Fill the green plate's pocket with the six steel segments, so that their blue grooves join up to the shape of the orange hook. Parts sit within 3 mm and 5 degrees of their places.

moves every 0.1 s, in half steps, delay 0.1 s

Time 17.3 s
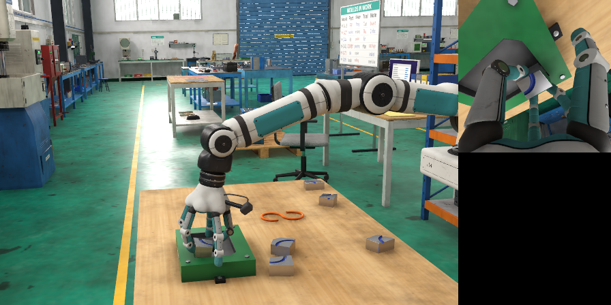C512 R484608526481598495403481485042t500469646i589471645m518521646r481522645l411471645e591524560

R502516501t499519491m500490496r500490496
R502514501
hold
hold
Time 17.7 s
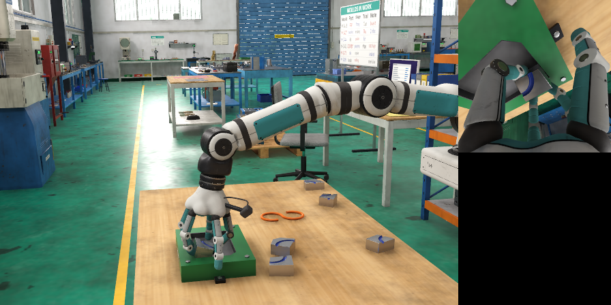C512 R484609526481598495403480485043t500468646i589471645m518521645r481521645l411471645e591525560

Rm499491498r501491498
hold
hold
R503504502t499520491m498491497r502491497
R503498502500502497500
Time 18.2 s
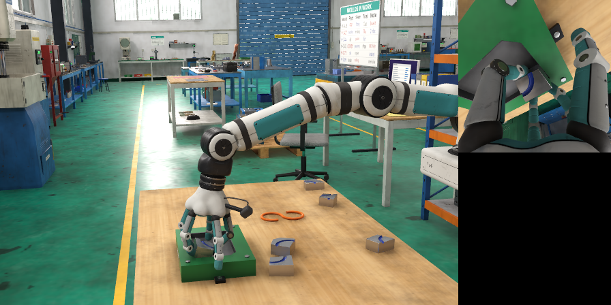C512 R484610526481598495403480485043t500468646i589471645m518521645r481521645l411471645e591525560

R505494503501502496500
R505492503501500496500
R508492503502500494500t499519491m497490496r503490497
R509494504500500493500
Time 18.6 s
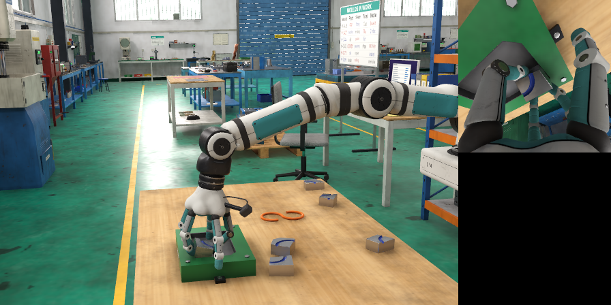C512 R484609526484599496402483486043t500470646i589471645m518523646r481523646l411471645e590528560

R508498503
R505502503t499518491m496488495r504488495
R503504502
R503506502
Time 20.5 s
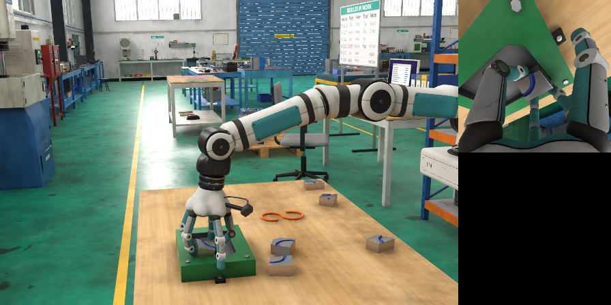C512 R486610526486599496402485486044t500469646i589471645m517524646r482524646l411471645e590528560

Rt500500499m502500500r499501500
R503498502500500500500t500500499m502501500r499501500
Rt500497499m504503500r497504500
Rt500496500m504504500r496504500
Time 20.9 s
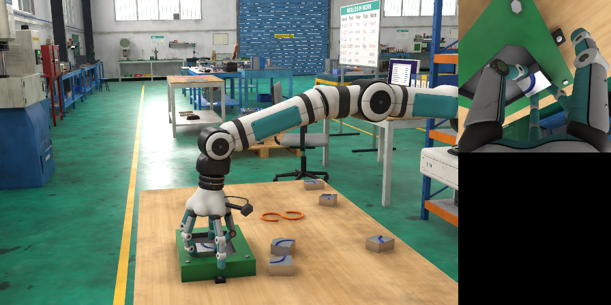C512 R486610526486599496402486486047t500467646i589471645m518525646r482525646l411471645e590528560

Rt500497500m503503500r496504500
Ri510497495m502503500r498502501l490497495
Rt500499501i516495491r499502501l484495491
R499496502i516495490l484495490
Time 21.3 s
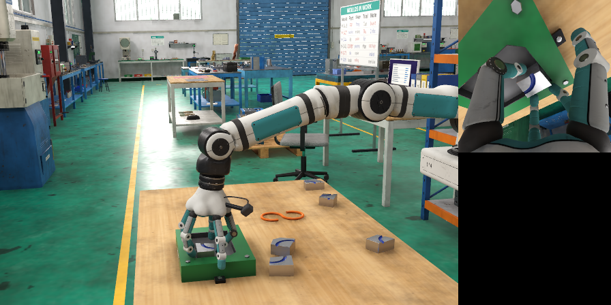C512 R486610526486599496402486486056t500464645i594469643m522529646r478529646l406469643e590528560

R496496499i511496492m500501500l489497492
R496496499i508498494l492498494
R498498499t500499500i506498495l494498495
R500496500
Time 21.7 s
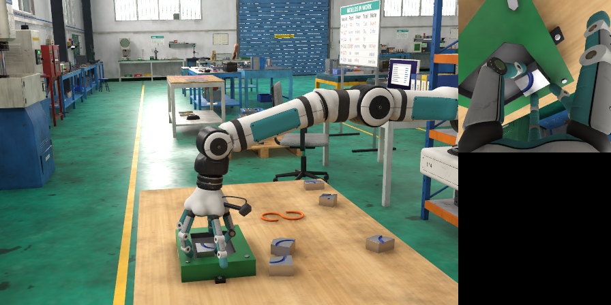C512 R484609526486599496402486486058t500463647i609465633m522530646r478530647l391465633e589533560

hold
Rt500501500i502499498
hold
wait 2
R499496502500500503500i501500499
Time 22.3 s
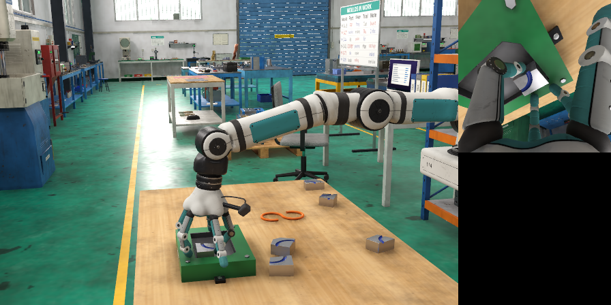C512 R484609526486599496402486486059t500462647i611464631m522530646r478530647l389464631e589533560

R497496500499500504500t500502499
R498496499
R500496500499500502500i502499498
hold
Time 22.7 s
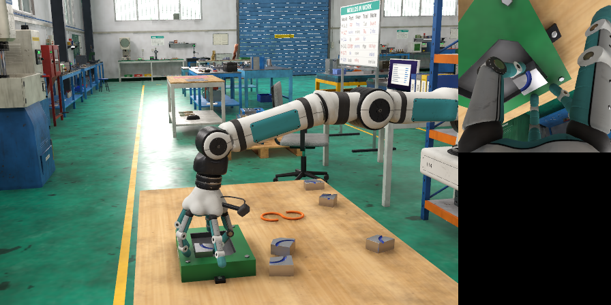C512 R483609525484599496402484486059t500462647i610464632m522530646r478530647l389464631e589533559

Rt500503500
Ri501500499
hold
Rt500504499
hold
Ri502499498
hold
Rt500501499i503499497m502503500r498503500l499500499
R502496501t500500499
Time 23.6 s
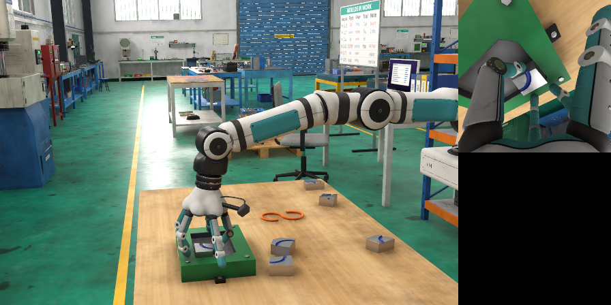C512 R483609525484599496402484486060t500462647i611464631m523530646r478530647l389464631e589533559

R502494501
R503494502t500500499l499500499
R505488503
R504476505t500500499
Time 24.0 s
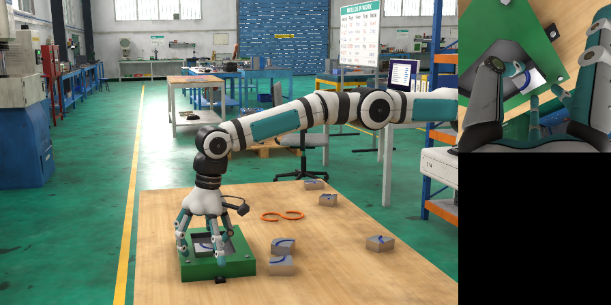C512 R483608525484599496402484486065t500460646i611464631m524533646r476533647l388464630e590532559

R506464509
R512458518502496501500
R519460528502492501500t500499501
R523468536501490506500
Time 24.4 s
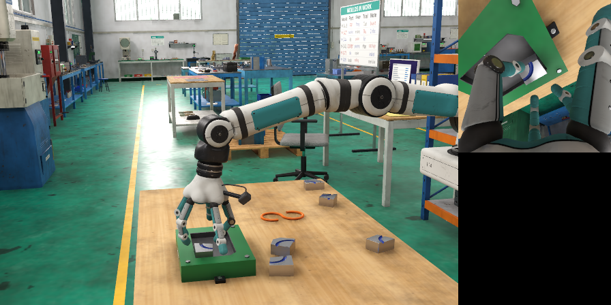C512 R485600528484599496403483483065t500460646i611464631m524533646r476533647l388464629e591520561

R527478541501490508500
R536480550502486511500
R540480561502484514500
R547478572503482517500
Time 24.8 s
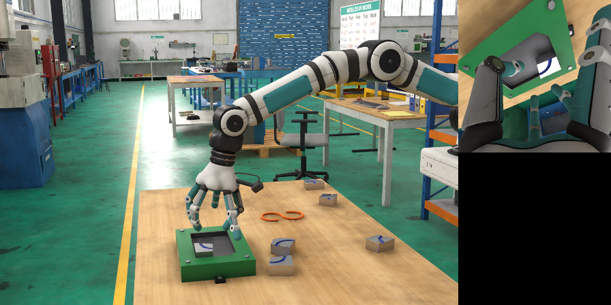C512 R491596539475597495407475473066t500459647i611464631m524533646r476533647l388464629e599499567

R552482579506480516500
R558484588508476516500
R562486593511476515500
R564486600512476514500
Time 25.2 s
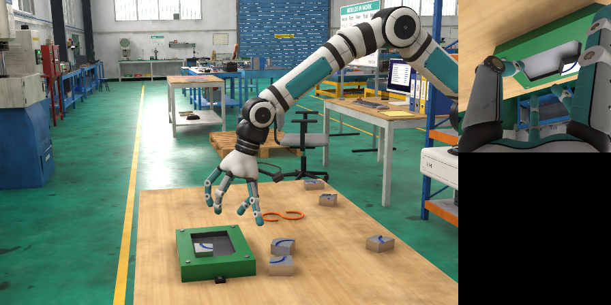C512 R503592557464593495417465456066t500459647i611464631m524533646r476533647l388464629e611481576

R566488601515474510500
R566490603517474507500
R567490606519474504500
R567492606520474499500
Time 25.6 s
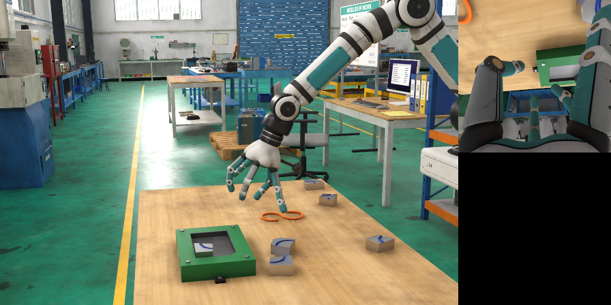C512 R517590580458591498431467436066t500459647i611464631m524533646r476533647l388464629e623470584

R567494606521474498500
R567496606522474496500
R567496606521474495500
R567496606521474495500
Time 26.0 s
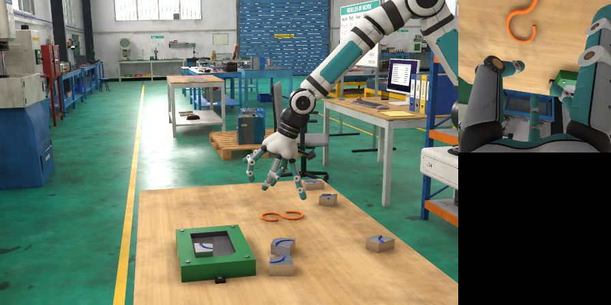C512 R531590603459591504445479419066t500459647i611464631m524533646r476533647l388464629e633465591

R567498606522474493500
R567500606523476492500
R567502606523476492500
R567502606521474491500
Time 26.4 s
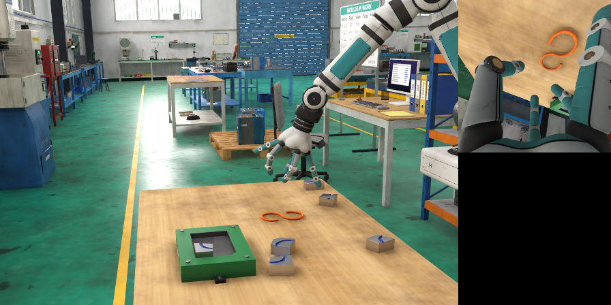C512 R546590626462592511461495408066t500459647i611464631m524533646r476533647l388464629e640462597

R568504607520474489500
R568506607519474487500
R566508608519474484500
R564512607518474481500
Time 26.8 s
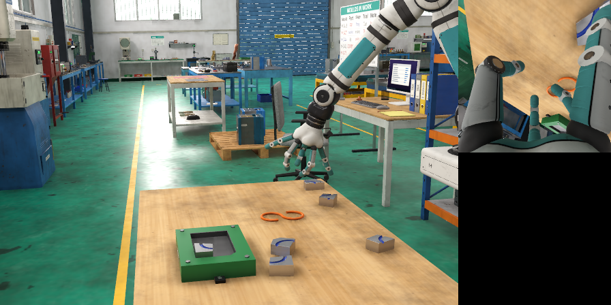C512 R560591649468593517481511402066t500459647i611464631m524533646r476533647l388464629e644462603

R564514607516474482500
R565516605514474480500
R565520602512474479500
R556524591510478483500
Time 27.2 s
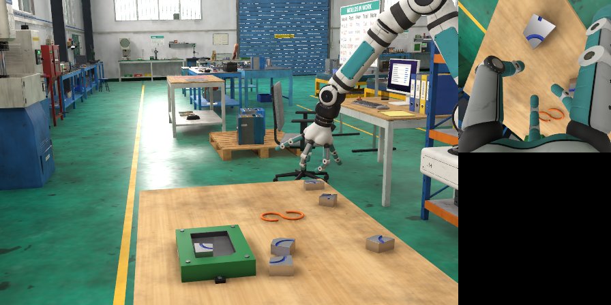C512 R574595672477595521503522402066t500459647i611464631m524533646r476533647l388464629e644464612

R546528574506482487500
R531528549503486492500
R518524527503492495500
R507514510
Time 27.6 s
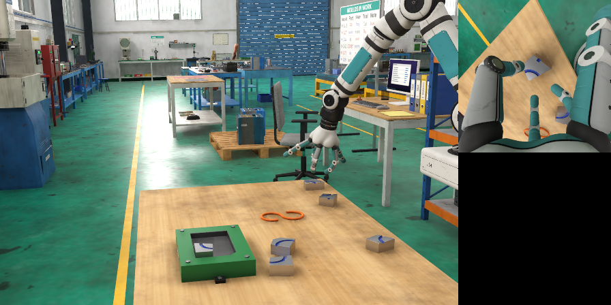C512 R582601684481596521515524404066t500459647i611464631m524533646r476533647l388464629e642467620

R503504502
hold
hold
hold
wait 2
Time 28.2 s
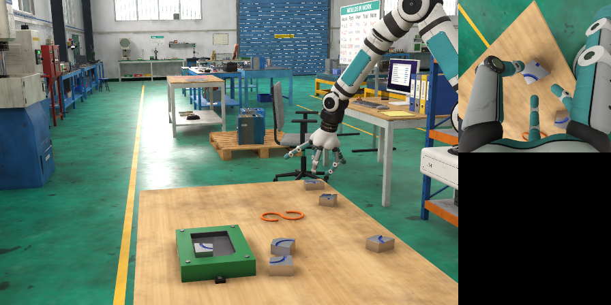C512 R582602684482596522515525404066t500459647i611464631m524533646r476533647l388464629e641468620

R501498496
hold
hold
R501500498
hold
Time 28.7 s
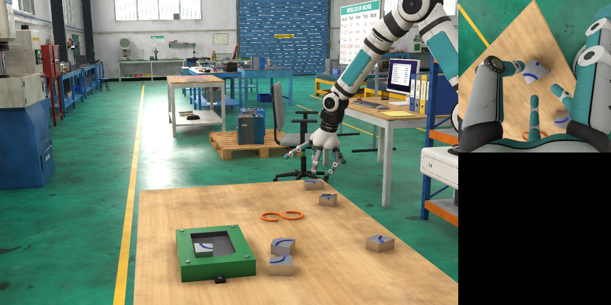C512 R582602684482596522515525404066t500459647i611464631m524533646r476533647l388464629e641468620

R501500498
R498508499497500498500
R496516502495500494500
R488524506489500487500
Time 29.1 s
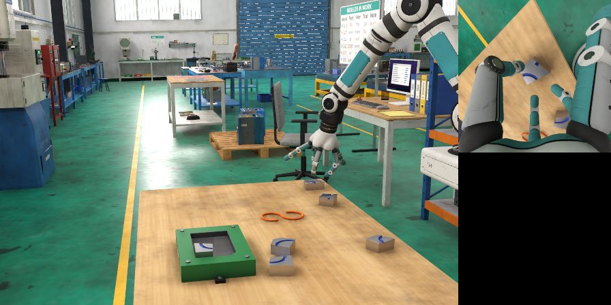C512 R581604684484597520516522404066t500459647i611464631m524533646r476533647l388464629e640469622

R483528507486500482500
R483532507486502482500
R485534507487502484500
R492530504493500490500
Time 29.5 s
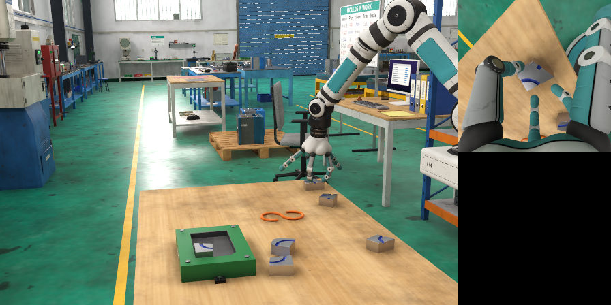C512 R578611686497600509517510402066t500459647i611464631m524533646r476533647l388464629e631477628

R499526502
R501518498500500500500
R501510498
R501504498
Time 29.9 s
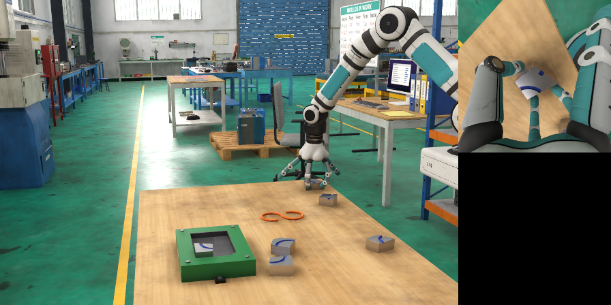C512 R577616686499600508518508402066t500459647i611464631m524533646r476533647l388464629e629481631

hold
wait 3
Rt500503500m498498500r502497500
Rt500507500m496495500r504494500
Rt500510500m494492500r506492500
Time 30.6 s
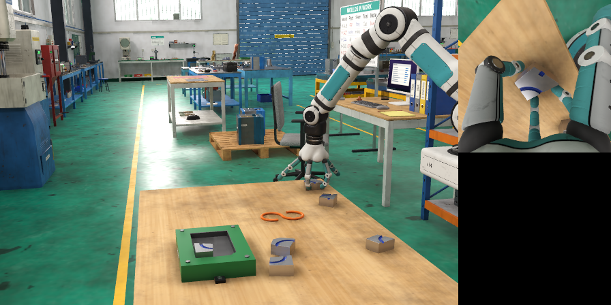C512 R577616686499600508517508402063t500461647i611464631m524532646r476532647l388464629e629481631

Rt500503500m499499500r501499500
Rt500505498i501500499m497496498r503496498l501500501
Rt500511495i498501502m495493496r506492496l505501505
Rt500517492i495502504m491487494r510487494l506502505
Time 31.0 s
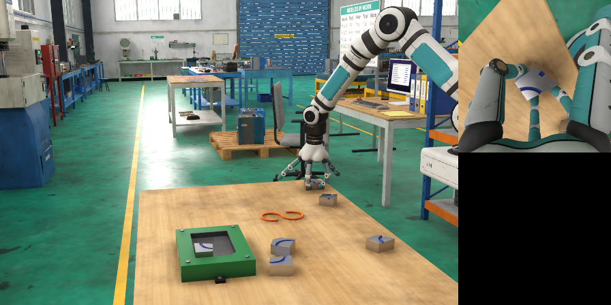C512 R577616686499600508518508402051t500467646i610464632m519527645r481527646l388464630e629481631

Ri493502505m492489495r508488495l506502505
Rt500516493i493502505m494489496l506502505
Ri494502505r504488495l506502505
Ri494502504m496489496l506502504
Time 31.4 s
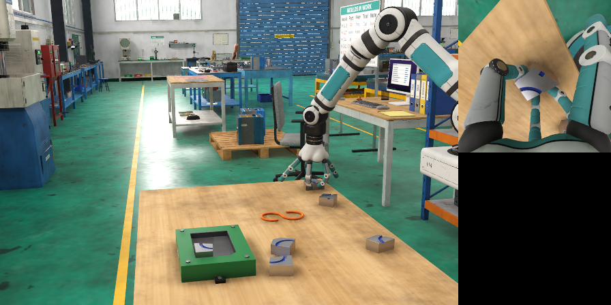C512 R577617686499600508518508402047t500467646i603467637m517526645r483526645l396466636e629481631

Ri494502504m497489496l506502504
Rl505502503
Ri495502503r503488496l507502504
R503496500
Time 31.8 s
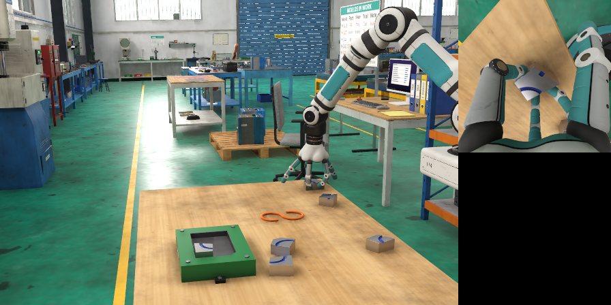C512 R577617686499600508518508402047t500467646i597469641m517526645r483526645l403468641e629481631

Ri495501502m498488496r502487496l506502503
hold
Rt500517493i497501501l504501502
R503496500i497501501m499488496
hold
R503492500
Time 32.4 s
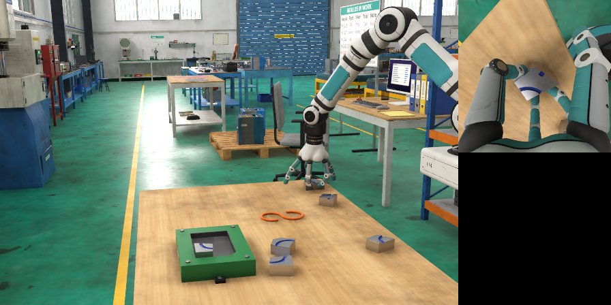C512 R577616686499600508518508402047t500467646i590470644m517526645r483526646l410471645e629481631

R502480497m499487496r501486495
R497464490500498500500
R484450471502492504500
R471440448506486509500
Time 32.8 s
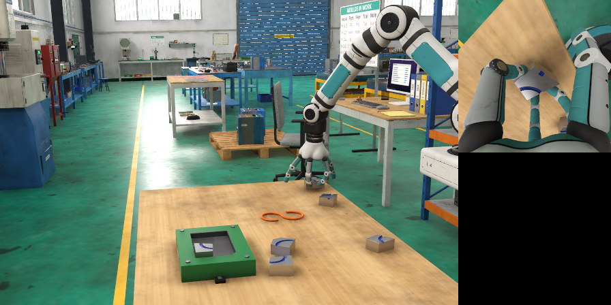C512 R577612685498600508519508402047t500467646i589471645m517525645r482525646l410471645e631477627

R457442425510478514500m500487496
R449448410513474519500
R445458402512472521500
R443462401511472523500
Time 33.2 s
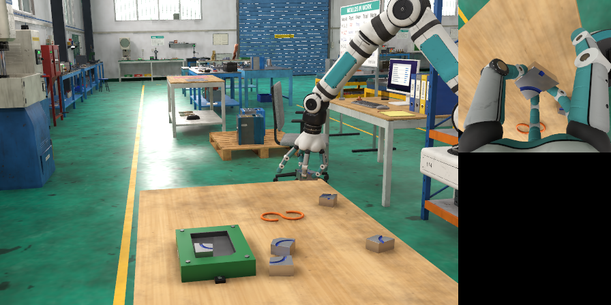C512 R566601668485598515533519408047t500467646i589471645m517525645r482525646l410471645e635468614

R441466400511472520500m501487495r500486495
R440470398507470517500
R438474397505470513500
R438474397505470511500
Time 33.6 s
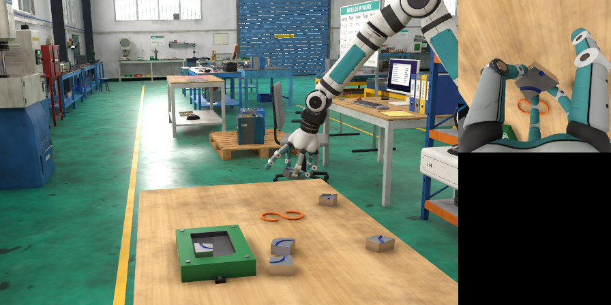C512 R552595646468593516549531419047t500467646i589471645m518525645r482525646l410471645e637464603

R436476396503470507500
R435480395502470504500
R433482394500470503500t500518492m502487496r499486495
R435484395502470501500
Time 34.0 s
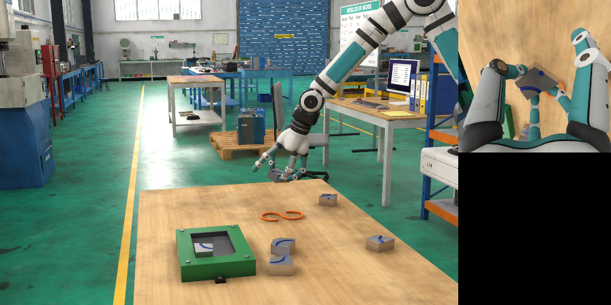C512 R538592623462592511565535432047t500467646i589471645m518525645r482525646l410471645e633465596

R435486395503470502500
R435486395502470504500
R436490396502470504500
R434490397503470502500m502487496r498486495
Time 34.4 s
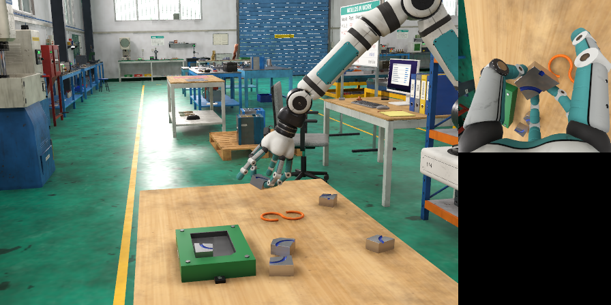C512 R523590599459591504578538450047t500467646i589471645m518525645r482525646l410471645e627468589

R434494397503470500500
R435496398504470498500
R437498399505472493500
R437500402505472489500m503487496r497486496
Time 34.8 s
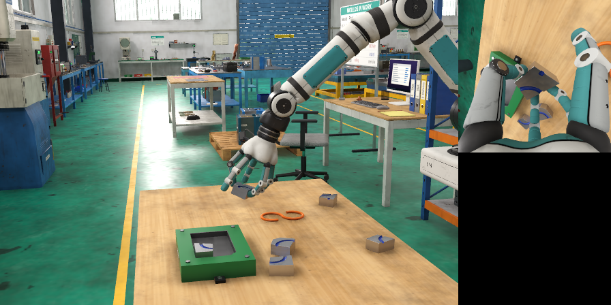C512 R509590576460592499588537470047t500467646i589471645m518525645r482525645l410471645e616476582

R440504408506474485500
R445506415507476483500
R451508424507478480500
R454508433507482480500
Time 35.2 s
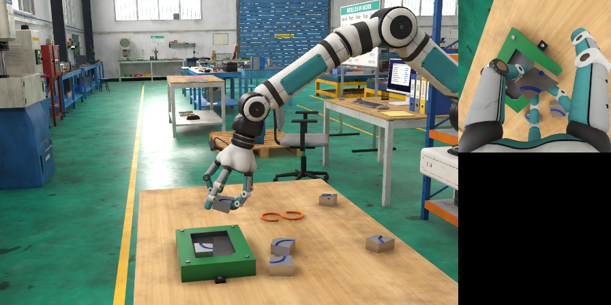C512 R496592556473596497596526489048t500467646i589471645m519525645r481525646l410471645e603491573

R461510445506484482500
R469512454505486486500
R477512464504490488500
R481512472504492491500
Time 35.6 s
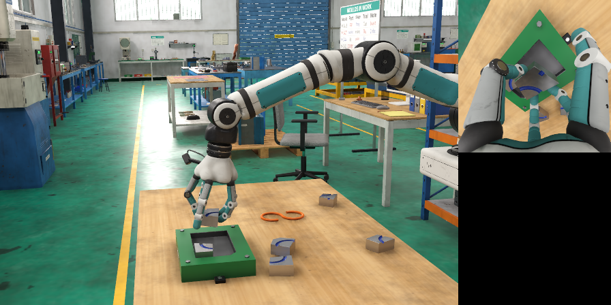C512 R488596544487599500599513501048t500467646i589471645m519525645r481524646l410471645e592512567

R488516482501494496500
R494518491500496500500
R498508499
R500498500500500500500
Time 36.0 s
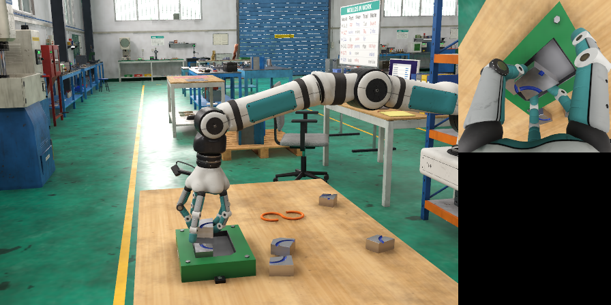C512 R486601540491600501599509505048t500467646i589471645m519525645r481524646l410471645e590523565

R502492501
hold
hold
hold
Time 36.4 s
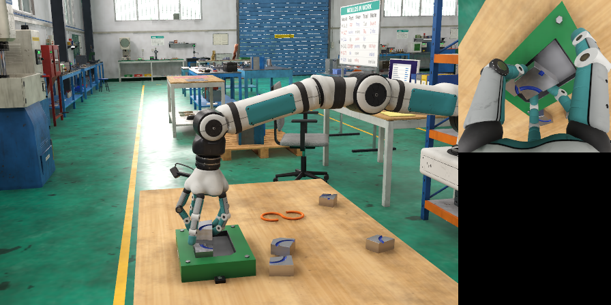C512 R486601540491600501599509505048t500467646i589471645m519525645r481524646l410471645e589524565

hold
hold
hold
R504494505
R503494507
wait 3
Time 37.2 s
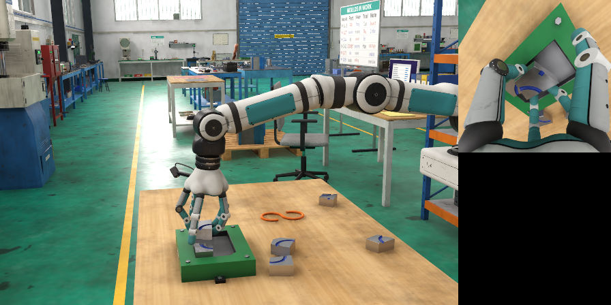C512 R486601540491600501599509505048t500467646i589471645m519525645r481524646l410471645e589524565

R503496502
R504500501
R504504501
R506506502
R505506503
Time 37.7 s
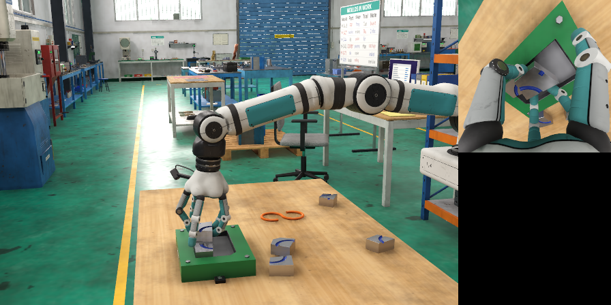C512 R486603540491600501599509505048t500467646i589471645m519525645r481524646l410471645e589524565

R502504501
R501504498
R505504496
R504504498
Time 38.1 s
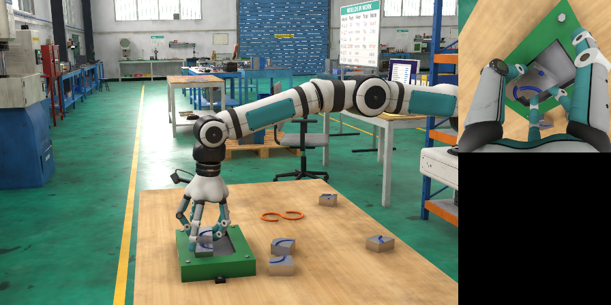C512 R486605540491600501599509505048t500467646i589471645m519525645r481524646l410471645e589525565

R504504501
R503506502
R502504501
R500504500499498502500
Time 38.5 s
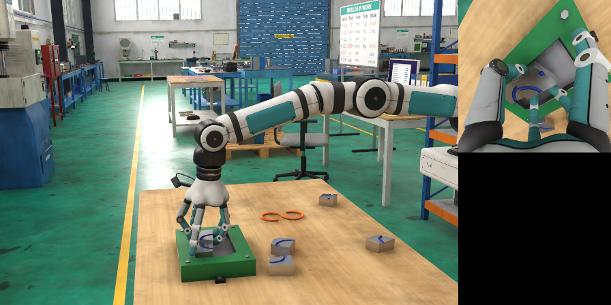C512 R486608539491600501599509505048t500467646i589471645m519525645r481524646l410471645e589527564

R502506501
R502506501
R503504502
hold
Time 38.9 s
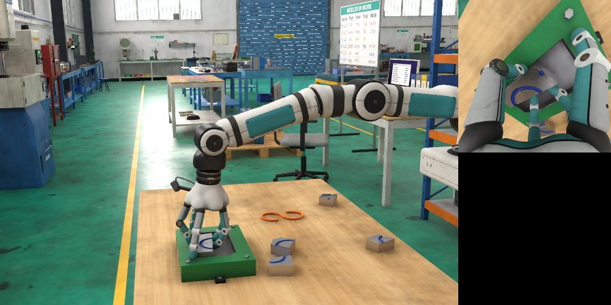C512 R486610539491600501599509506048t500467646i589471645m519525645r481524646l410471645e589528564

R503498502
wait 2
R502500501t500513495m501491498r502492497
Rt500504499m500497500r500497500
R503498502t500499500m501500500r499500500
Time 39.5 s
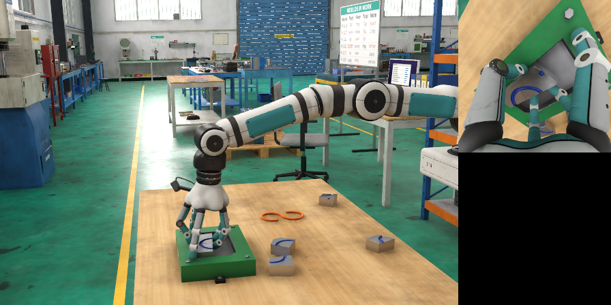C512 R486610539491600501599509506048t500467646i589471645m519525645r481525646l410471645e589528564

R503496502m501500500r499500500
R503484502t500500499m501501500r499501500
R506470502499500502500t500500499r498501500
R512460501498500503500t500497500i502500499m502503500r497503500l498500499
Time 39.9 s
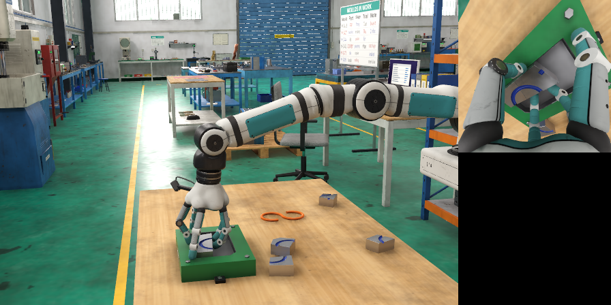C512 R486608539491600501599509506052t500464646i589471645m520527646r480526646l410471645e589525565

R517460497497500508500t500493500i510497495m505506500r495507500l490497495
R523466495494502513500t500492500i516495491m505508500r495508500l487496492
R532472493493502517500t500495500l487496492
R537474492491502520500i512496491r498504500l489496492
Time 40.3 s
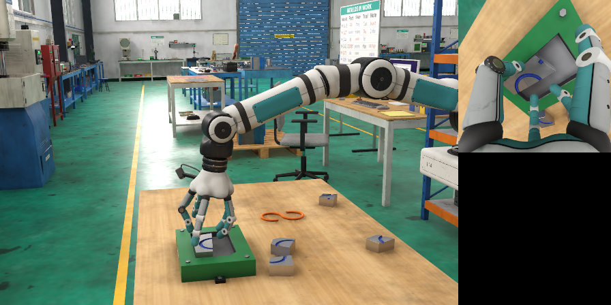C512 R489601538483599497598517505066t500458646i600468639m524532646r476532646l401468640e595506565

R545474488489502522500i509497492l489496491
R559474483491502520500i507498494l492497493
R574476479490504517500i505498496m500501500l494498495
R590482473490504510500
